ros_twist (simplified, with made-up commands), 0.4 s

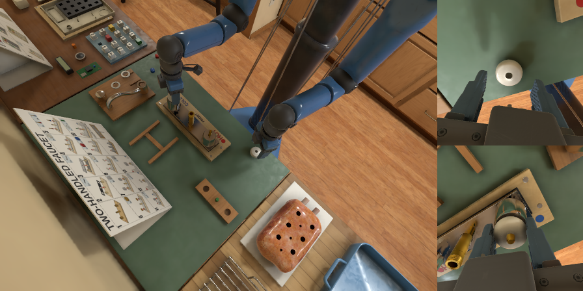R 499 -180 976, 0 0 -100, -36 -93 0, 43. L 386 173 939, 0 0 -100, -50 -87 0, 63. Base. Camera 806 243 1702, -37 -21 -91, -71 69 13

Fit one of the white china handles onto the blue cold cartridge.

right_twist: {linear: {x: 0.000, y: -0.001, z: 0.001}, angular: {x: 0.00, y: 0.00, z: 0.00}}
right_gripper: {position: 0.058}
left_twist: {linear: {x: 0.000, y: 0.000, z: 0.000}, angular: {x: 0.00, y: 0.00, z: 0.00}}
left_gripper: {position: 0.063}
cmd_vel: {linear: {x: 0.000, y: 0.000}, angular: {z: 0.000}}
